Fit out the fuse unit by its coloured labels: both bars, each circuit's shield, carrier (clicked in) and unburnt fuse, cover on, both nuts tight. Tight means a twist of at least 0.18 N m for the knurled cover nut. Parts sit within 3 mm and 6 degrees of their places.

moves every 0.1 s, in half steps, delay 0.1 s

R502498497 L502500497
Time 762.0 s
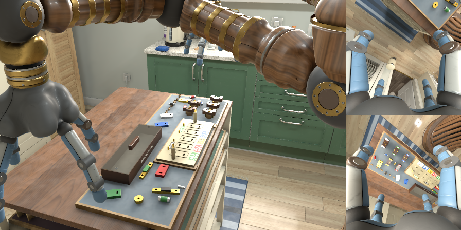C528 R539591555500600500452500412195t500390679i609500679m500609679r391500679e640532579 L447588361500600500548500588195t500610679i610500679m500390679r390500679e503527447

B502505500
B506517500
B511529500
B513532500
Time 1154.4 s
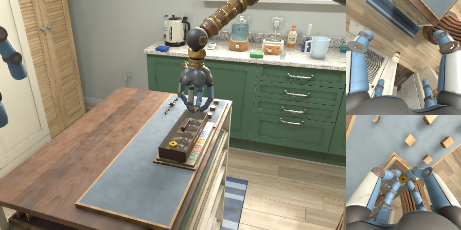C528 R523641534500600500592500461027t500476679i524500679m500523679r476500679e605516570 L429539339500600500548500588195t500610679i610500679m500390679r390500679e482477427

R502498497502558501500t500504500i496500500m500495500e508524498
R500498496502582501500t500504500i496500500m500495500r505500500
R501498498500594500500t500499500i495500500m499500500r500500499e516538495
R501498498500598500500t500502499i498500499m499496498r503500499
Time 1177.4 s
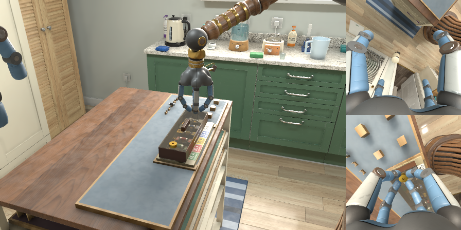C528 R523641534500600500481500402023t500478679i522500679m500521679r479500679e614531567 L429539339500600500548500588195t500610679i610500679m500390679r390500679e482478427

R502500497501596498500t500505498i495500497m500494497r506500497
R501500498501596498500t500513494i484500491m500483490r517500490
R501500498502588501500t500520490i475501484m500473483r527499483
R501498498502554501500t500520488i473501482m500471481r529499481
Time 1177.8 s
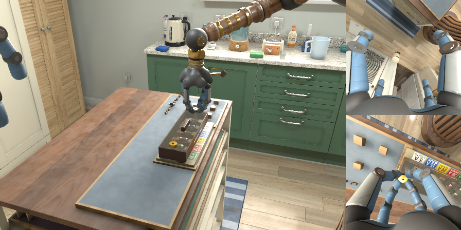C528 R523641534501600500427500432021t500479679i520500678m500519679r480501679e618539565 L429539339500600500548500588195t500610679i610500679m500390679r390500679e482478427

R502498497500520500500t500519489i474500483r528499482
hold
Ri475499484
R500496496500506500500
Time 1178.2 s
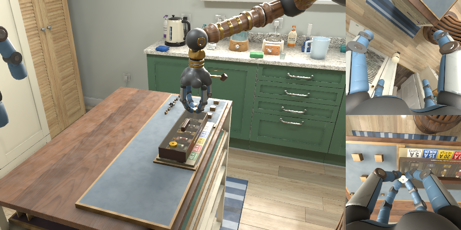C528 R523642534500600500412500452019t500480678i519500677m500519678r480501678e620543563 L429539339500600500548500588195t500610679i610500679m500390679r390500679e482478427

R500496496500542500500e499518493
R502496497500572500500
R502496497500556500500
hold
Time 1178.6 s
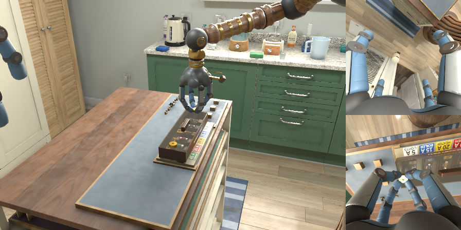C528 R523642534500600500401500484019t500480678i519500677m500519678r480501678e622548561 L429539339500600500548500588195t500610679i610500679m500390679r390500679e482478427

hold
hold
R502496497500542500500
R502496497500578500500
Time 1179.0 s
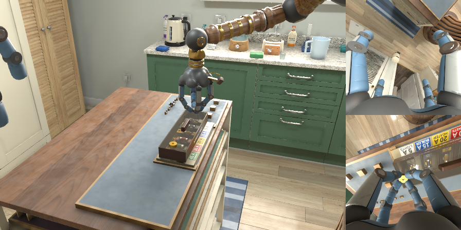C528 R523642534500600500401500488019t500480678i519500677m500519678r480501678e622549561 L429539339500600500548500588195t500610679i610500679m500390679r390500679e482478427

R502496497502560501500e503530483
Rt500519489i475501485r528500483
hold
hold
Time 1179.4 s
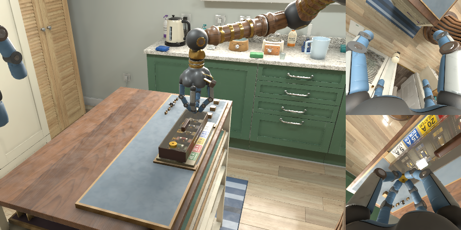C528 R523642534500600500403500526019t500480678i519500677m501519678r481501678e624554558 L429539339500600500548500588195t500610679i610500679m500390679r390500679e482477427

hold
hold
R499496497
hold
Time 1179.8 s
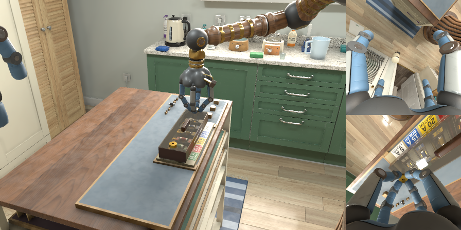C528 R523642534500600500403500526019t500480678i520500678m501519678r481501678e624554558 L429539339500600500548500588195t500610679i610500679m500390679r390500679e482477427

hold
R499496497500544500500
R500496496500580500500
R502496497500558500500t500519488i475502484m498472482r527499483
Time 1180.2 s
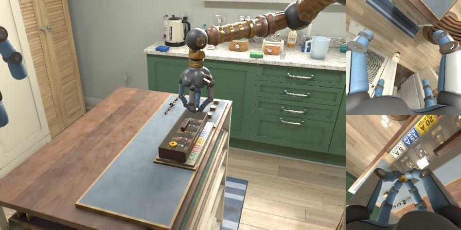C528 R523642534500600500407500537019t500480678i520500678m501519678r481502678e624557557 L429539339500600500548500588195t500610679i610500679m500390679r390500679e482477427

R502496497500522500500
hold
hold
R499496497502544501500i475504484m496472482r526497483e496520486
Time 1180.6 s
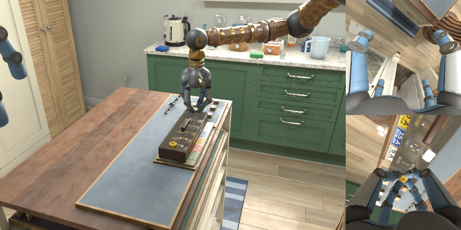C528 R523642534500600500420500560019t500480678i520499678m502519678r481503678e625562554 L429539339500600500548500588195t500610679i610500679m500390679r390500679e482477427

R499496497500580500500
R501496498500560500500
hold
Rt500520488i474507484m492472482r526493484
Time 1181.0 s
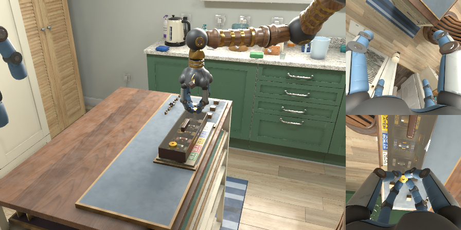C528 R523642534500600499447501585019t500480678i520498678m504519678r481504678e627568549 L429539339500600500548500588195t500610679i610500679m500390679r390500679e482477427

hold
R499496497500508500500
R499496497500544500500
R502496497500576500500t501520488i474509484m491472482r526491483e498542467
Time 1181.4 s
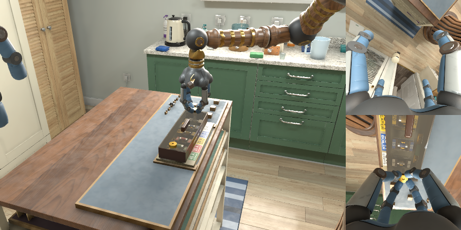C528 R523641534500600500453500588020t500480678i520498678m504519678r481504678e627570547 L429539339500600500548500588195t500610679i610500679m500390679r390500679e482477427

R502496497502560501500
Rt501520488i476510485m488472482r527487483
Rt501520488i478507486r527485483
hold
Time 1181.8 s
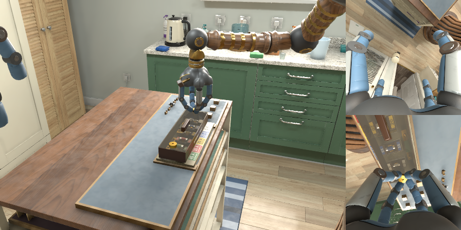C528 R523641534500600500484500599018t500480678i518500677m505518678r481507678e627574544 L429539339500600500548500588195t500610679i610500679m500390679r390500679e482477427

Rt501515491i483504490m495478487r522492487
Rt500505497i494502497m496493496r507496496
Rt500499500i501500500m500501500r499500500
Rt500499500i501500500m499501500
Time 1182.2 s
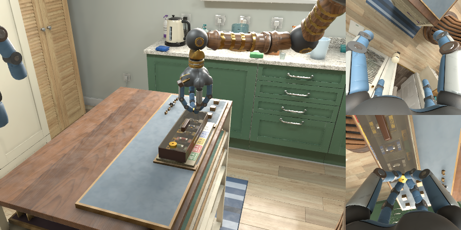C528 R523641534500600500483500599019t500480678i518500677m506518678r481508678e627574544 L429539339500600500548500588195t500610679i610500679m500390679r390500679e482477427

Rt500498500i501500500m499502500r499499500
Rt500498500i502501500r498499500
Rt500495500i505501500m498506500r494497500
Ri506501500m496507500r494495500
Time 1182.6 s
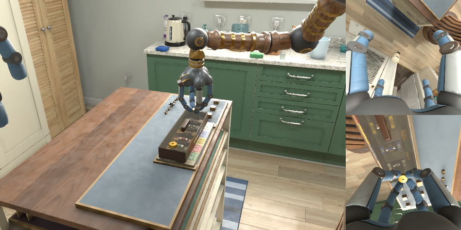C528 R523641534500600500484500599025t500477678i521500678m506521679r478508679e627574544 L429539339500600500548500588195t500610679i610500679m500390679r390500679e482477427

Rm496506500r495494500
Ri503500501m496503500r498495500
hold
hold
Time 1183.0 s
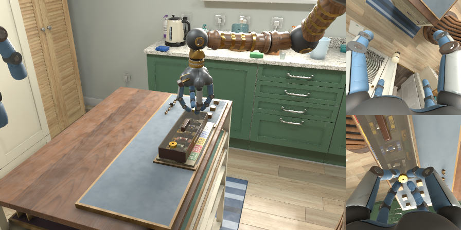C528 R523641534500600500484500599035t500473678i527500679m501527679r473501679e627574544 L429539339500600500548500588195t500610679i610500679m500390679r390500679e482478427

Rr500499500
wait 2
R503500499
hold
R501498498
hold
Rt500502500i497500500m500498500r502500500
R504498498t500504500i495500500m500496500r504500500
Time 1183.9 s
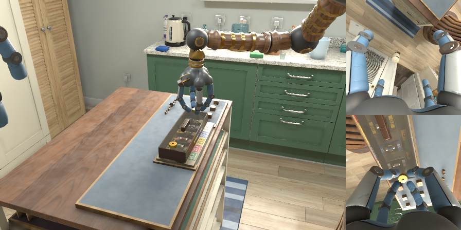C528 R523641534500600500484500599035t500473678i527500679m500527679r473500679e627574544 L429539339500600500548500588195t500610679i610500679m500390679r390500679e482478427

Rr505500500
Rt500504500i495500500m500496500r505500500
Rt500504500i495500500m500495500r505500500
Rt500504500i495500500r505500500
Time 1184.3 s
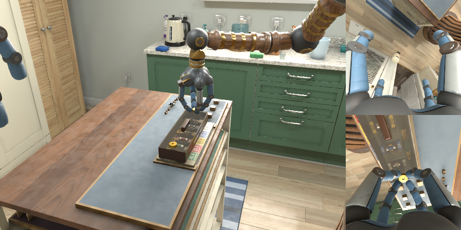C528 R523641534500600500484500599026t500478678i522500679m500523679r477500679e628574544 L429539339500600500548500588195t500610679i610500679m500390679r390500679e482478427

Rt500499500i500500499m500495500r505500500
Rm500498500r500500499
Rt500508496i487499493m500490494r511500494
R502500497500504500500t500514493i478500489m500482489r519500488
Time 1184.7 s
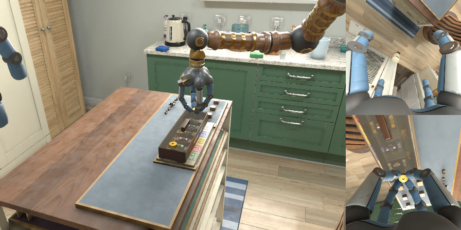C528 R523641534500600500484500599023t500477679i522500679m500520679r479500679e628574544 L429539339500600500548500588195t500610679i610500679m500390679r390500679e482478427

R502498497500528500500t500515493i477500488m500480488r521500488
R502498497500552500500
R501498498500562500500m498481489e491534467
R501498498501560498500t500515492i475503486m496478487r522496487
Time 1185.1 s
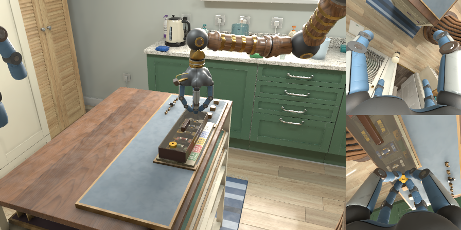C528 R523641534500600500516500599019t500480678i520497679m504519678r482504678e628580539 L429539339500600500548500588195t500610679i610500679m500390679r390500679e482477427

R501498498501540498500t500517490i472505483m494476485r524494485
Rt500519489i470508481m491473483r526491484
Ri469509481r525490484
Ri470510481m489473483r525488484
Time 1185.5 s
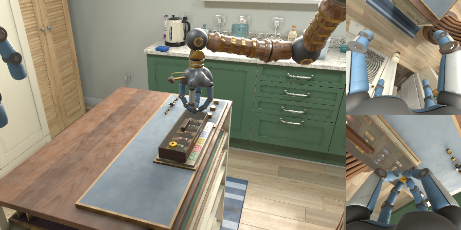C528 R523642534500600500532500595019t500480678i519495679m506519678r482506678e627583536 L429539339500600500548500588195t500610679i610500679m500390679r390500679e482477427

Ri470511481m488474483
Ri470512481r526487484
hold
Ri470513480m488474483r526486483
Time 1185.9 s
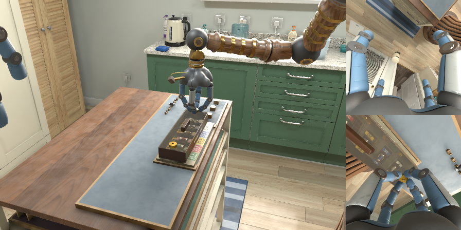C528 R523642534500600500532500595019t500480678i519496679m505519678r482505678e627583536 L429539339500600500548500588195t500610679i610500679m500390679r390500679e482478427

hold
Rt501519488i470514480m487474483r526485482
hold
hold
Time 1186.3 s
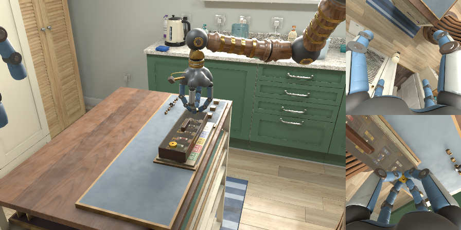C528 R523642534500600500531500595019t500480678i519498679m503519678r481503678e627583536 L429539339500600500548500588195t500610679i610500679m500390679r390500679e482477427

hold
Rt501519489i470514480r527485483
Rt501519489m488475484
hold
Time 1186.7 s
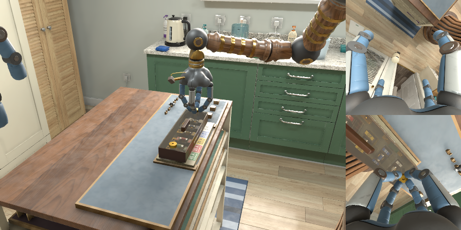C528 R523642534500600500531500595019t500480678i519499679m502519678r481502678e627583536 L429539339500600500548500588195t500610679i610500679m500390679r390500679e482477427

hold
hold
Rt501519489i470515480r527485482
hold
Rt501519489
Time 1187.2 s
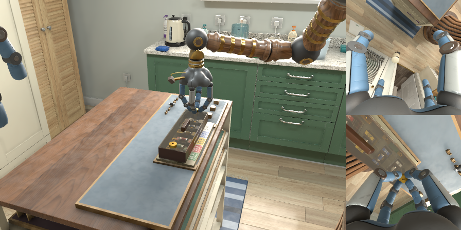C528 R523641534500600500531500595019t500480678i519499679m502519678r481502679e627583536 L429539339500600500548500588195t500610679i610500679m500390679r390500679e482477427

Rt501519489m488474484
Rt501514492i476506485m496480488r523493486
Rt500505497i492504496m497493496r508496496
Rt500499500i501500500m500501500r499500500
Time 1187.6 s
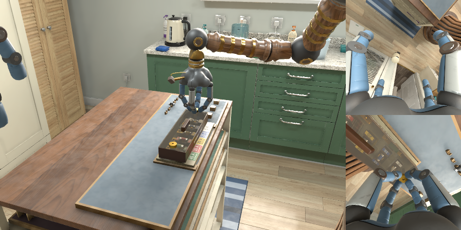C528 R523641534500600500531500595019t500480678i519500679m501519678r481502679e627583536 L429539339500600500548500588195t500610679i610500679m500390679r390500679e482477427

Rt500499500
Rt500498500i501501500m499502500r498499500
Rt500498500i501501500m499502500r498499500
Rt500495500i506501500m499505500r494499500
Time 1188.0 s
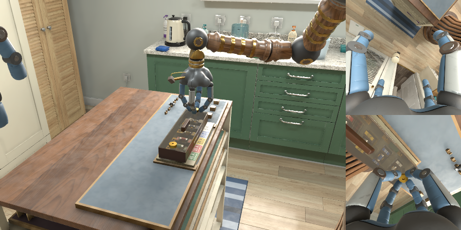C528 R523641534500600500532500595024t500478679i522499679m502522679r479502679e627583536 L429539339500600500548500588195t500610679i610500679m500390679r390500679e482477427

Ri507502499m498505500r494499500
Ri507502499
Ri503501500r498499500
Ri500500501
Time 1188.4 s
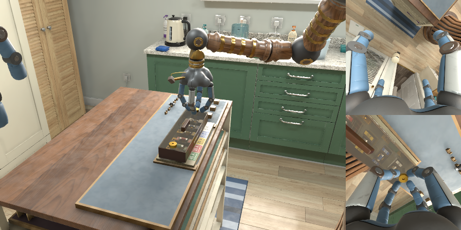C528 R524641534501600500533500595034t500473679i528500678m500526679r473501679e627583536 L429539339500600500548500588195t500610679i610500679m500390679r390500679e482477427

Rr500499500
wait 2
R501484498t500494500i506499499m500506500r494500500
R501466498t500488500i513499499m500512500r489500500e492484518
R503438499500496500500t500484500i517500499m500517500r484500500e493448553
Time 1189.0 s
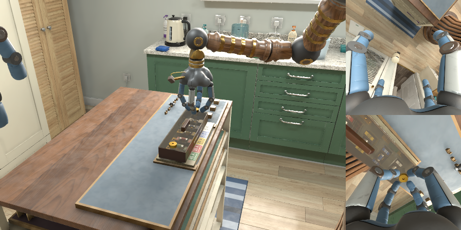C528 R523640534500600500533500595036t500472679i528500679m500527679r472500679e627583536 L429539339500600500548500588195t500610679i610500679m500390679r390500679e482478427

R505414496500492500500t500483500i518500500m500519500r482500500e491414580
R517396487500484500500t500482500i518500500m500519500r481500500e495418570
R531392474500478500500t500483500i517500501m500518500r482500500e505436549
R551410458498476499500t500489500e523426550
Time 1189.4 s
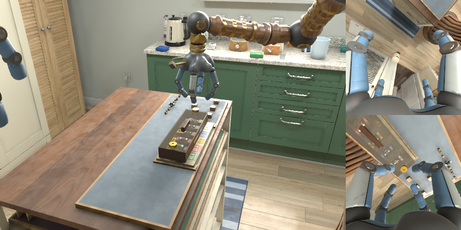C528 R525623533500600501526499596077t500451679i548500678m500548678r453500679e627569549 L429539339500600500548500588195t500610679i610500679m500390679r390500679e482478427

R567436446498476499500e535404556
R564466451498482499500r497500500e531410547
R549486461497486498500e522434531
R531496474497492498500e510466515
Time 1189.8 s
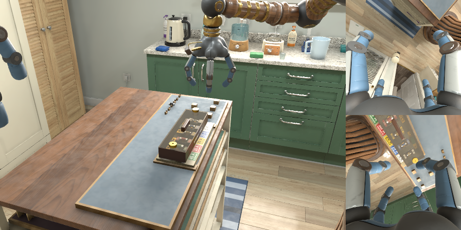C528 R537609524499600501511499599099t500441679i559500679m500560679r441500679e634551559 L429539339500600500548500588195t500610679i610500679m500390679r390500679e482478427

R518498485498496499500
hold
R505498496
hold
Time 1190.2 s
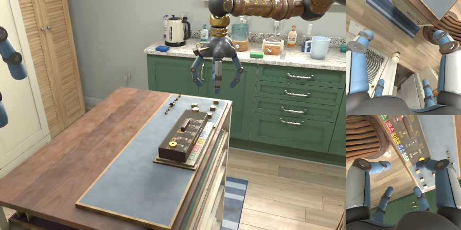C528 R541609520500600500506500600100t500440679i559500679m500560679r440500679e637547561 L429539339500600500548500588195t500610679i610500679m500390679r390500679e482478427

hold
hold
hold
hold
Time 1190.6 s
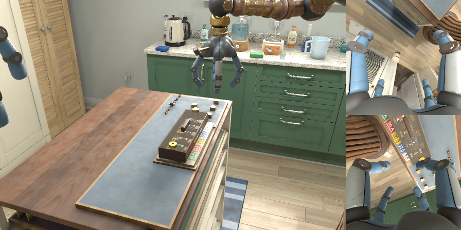C528 R541609520500600500506500600100t500440679i559500679m500560679r440500679e637547561 L429539339500600500548500588195t500610679i610500679m500390679r390500679e482478427

hold
hold
hold
hold
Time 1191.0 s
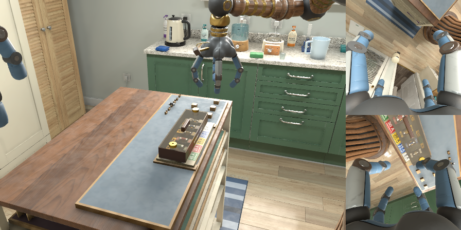C528 R541609520500600500506500600100t500440679i559500679m500560679r440500679e637547561 L429539339500600500548500588195t500610679i610500679m500390679r390500679e482478427

hold
hold
hold
hold
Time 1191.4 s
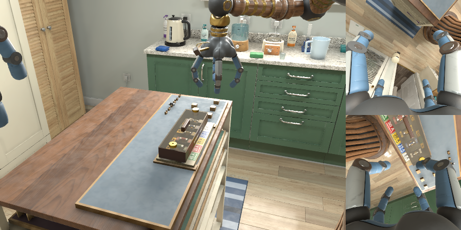C528 R541609520500600500506500600100t500440679i559500679m500560679r440500679e637547561 L429539339500600500548500588195t500610679i610500679m500390679r390500679e482478427

done
